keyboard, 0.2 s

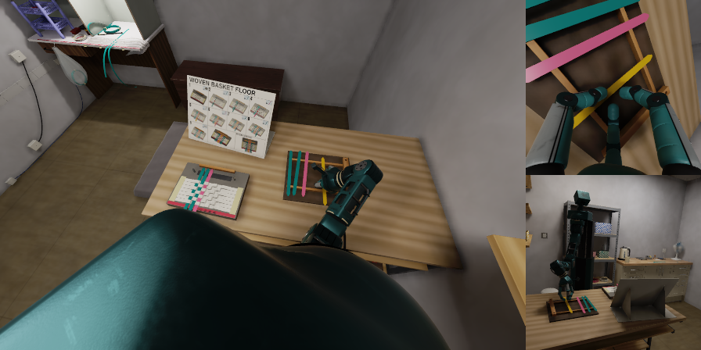R 270 709 418, 7 84 54, 91 -27 31, 23, tips 0 -20 153, 17 10 153, -17 10 153. Base. Head 44 58. Camera 766, 0 85 53, 100 0 0

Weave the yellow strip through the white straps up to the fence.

> d2 f10 w11
